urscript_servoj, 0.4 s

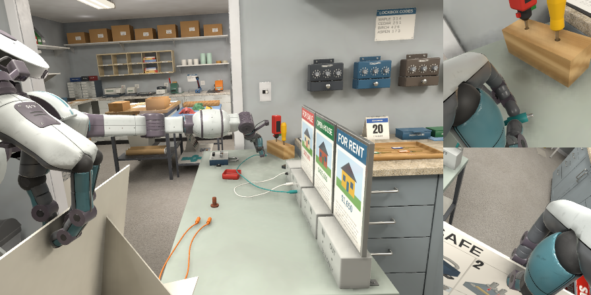R joints 1 85 63 128 87 -99 42, 491 -471 330, -13 1 -99, 98 -17 -13, 0, tips 21 44 152, 29 61 153, 6 62 154. L joints 100 56 -67 52 44 -68 93, 891 778 37, 30 -6 -95, -7 -100 4, 0, tips 23 -43 133, 27 -69 135, 9 -54 81. Torso joints 402. Base. Camera 706 -830 517, -2 97 -25, 100 1 -5
servoj([0.0207, 1.4873, 1.1079, 2.2356, 1.5178, -1.7272, 0.7298]) # right
rq_move(255) # right
set_thumb([0.021, 0.044, 0.152]) # right
set_index([0.029, 0.061, 0.153]) # right
set_middle([0.006, 0.062, 0.154]) # right
servoj([1.7529, 0.9815, -1.1776, 0.9019, 0.7637, -1.1914, 1.6271]) # left
rq_move(255) # left
set_thumb([0.023, -0.043, 0.133]) # left
set_index([0.027, -0.069, 0.135]) # left
set_middle([0.009, -0.054, 0.081]) # left
set_torso([0.402])
set_base([0.000, 0.000, 0.0000])

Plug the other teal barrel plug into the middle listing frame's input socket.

servoj([0.0229, 1.4896, 1.1105, 2.2346, 1.5203, -1.7302, 0.7304]) # right
set_thumb([0.023, 0.072, 0.141]) # right
set_index([0.029, 0.041, 0.143]) # right
set_middle([0.007, 0.051, 0.146]) # right
servoj([1.8070, 1.0002, -1.1830, 1.1059, 0.8136, -1.3840, 1.7186]) # left
set_thumb([0.027, -0.059, 0.125]) # left
set_index([0.030, -0.054, 0.126]) # left
set_middle([0.009, -0.056, 0.079]) # left
set_torso([0.401])
set_base([0.000, 0.000, -0.0001])
